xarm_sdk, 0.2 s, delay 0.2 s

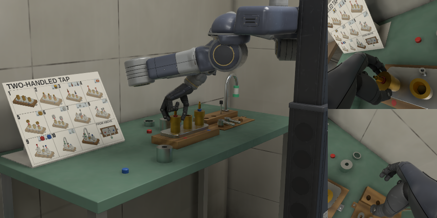R 446 -177 253, 0 0 -100, 100 1 0, 68, tips 15 5 124, 24 88 126, 6 88 126, -10 40 66, -21 39 60. L 397 82 105, 0 0 -100, -79 -61 0, 39, tips 15 -20 124, 24 -74 125, 6 -73 125, -10 -40 65, -21 -40 58. Base. Camera -678 1372 487, 65 -74 -20, -75 -66 0
right.set_servo_cartesian([446.4, -177.5, 253.1, -179.8, -0.1, 90.4])
right.set_gripper_position(602)
right.move_thumb(14.7, 5.1, 124.2)
right.move_index(24.2, 88.3, 125.6)
right.move_middle(6.1, 87.9, 125.6)
right.move_ring(-9.7, 40.2, 66.1)
right.move_little(-21.0, 39.4, 59.8)
left.set_servo_cartesian([396.8, 81.7, 105.1, -180.0, -0.1, -52.2])
left.set_gripper_position(343)
left.move_thumb(15.2, -19.8, 124.4)
left.move_index(23.8, -73.8, 125.3)
left.move_middle(5.8, -73.1, 125.1)
left.move_ring(-9.8, -40.1, 64.8)
left.move_little(-21.0, -39.6, 57.9)
base.move(0.0, 0.0, 0.0)

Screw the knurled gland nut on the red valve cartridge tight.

right.set_servo_cartesian([446.3, -177.4, 253.2, -179.8, -0.1, 90.4])
right.move_thumb(14.8, 5.4, 124.2)
right.move_index(24.1, 87.8, 125.5)
right.move_middle(6.0, 87.9, 125.6)
right.move_ring(-9.8, 40.3, 65.8)
right.move_little(-20.8, 39.4, 59.9)
left.set_servo_cartesian([397.0, 81.6, 104.2, -180.0, 0.2, -90.1])
left.set_gripper_position(202)
left.move_thumb(17.2, -47.7, 115.6)
left.move_index(22.0, -59.4, 121.5)
left.move_middle(5.8, -59.6, 120.5)
left.move_ring(-9.7, -40.0, 60.4)
left.move_little(-20.9, -39.6, 54.6)
